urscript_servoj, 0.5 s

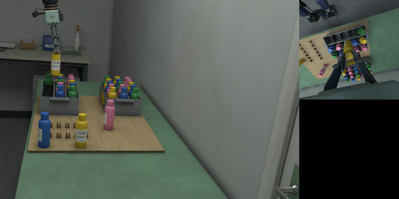R joints 5 17 55 104 -24 62 58, 400 286 307, 16 -1 -99, -1 100 -1, 28. Torso joints 407. Base. Camera 425 -1547 609, 24 93 -28, 97 -22 11
servoj([0.0791, 0.2940, 0.9558, 1.8136, -0.4152, 1.0831, 1.0142])
rq_move(203)
set_torso([0.407])
set_base([0.000, 0.000, 0.0000])

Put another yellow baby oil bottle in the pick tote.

servoj([-0.0712, 0.3501, 0.9274, 1.8598, -0.4838, 1.0232, 1.1885])
rq_move(255)
set_base([0.000, 0.000, 0.0001])
